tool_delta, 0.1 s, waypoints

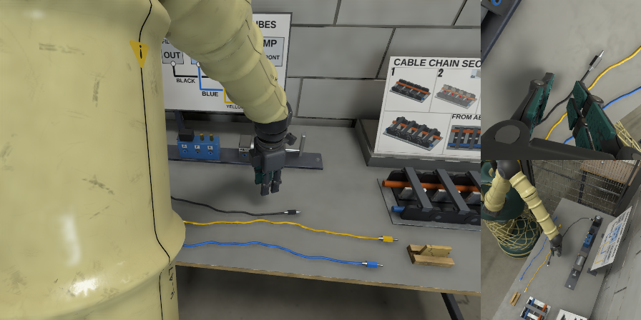R 60 556 469, 0 100 0, 32 0 -95, 32. Camera 651, -2 70 71, 100 3 0

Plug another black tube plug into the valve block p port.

R573560511500501529500
